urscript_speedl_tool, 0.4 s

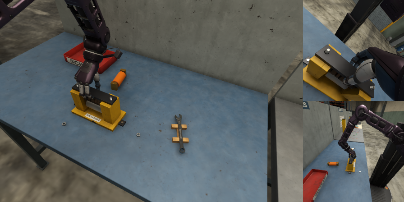R -189 450 459, 1 100 1, -42 1 -91, 32, tips 13 12 107, 20 57 105, 5 57 104, -8 34 53, -18 33 48. Base. Camera 573, 4 72 69, 100 -5 0

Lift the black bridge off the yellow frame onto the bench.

speedl(in_tool([0.000, 0.000, -0.014, 0.00, 0.00, 0.00]), a=5)
rq_move(202)
set_thumb([0.000, 0.002, -0.002])
set_index([0.000, -0.005, -0.002])
set_middle([0.001, -0.005, 0.000])
set_ring([0.000, 0.000, -0.005])
set_little([0.001, 0.001, -0.007])
set_base([0.000, 0.000, 0.000])
